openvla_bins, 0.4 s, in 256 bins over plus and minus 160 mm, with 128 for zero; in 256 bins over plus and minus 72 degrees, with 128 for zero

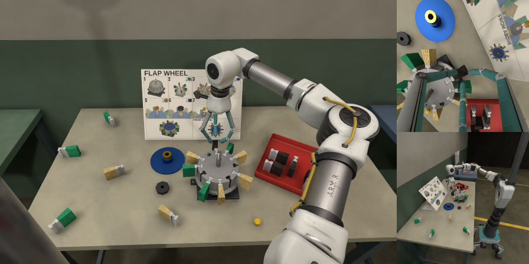R 66 23 884, -1 73 69, 85 -36 38, 33, tips 0 -23 200, 20 11 199, -20 11 200. Base. Camera 752, 1 -72 -69

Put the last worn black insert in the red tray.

128 144 143 128 128 128 48 128 128 128 128 128 128 128 128 128 128 128 128
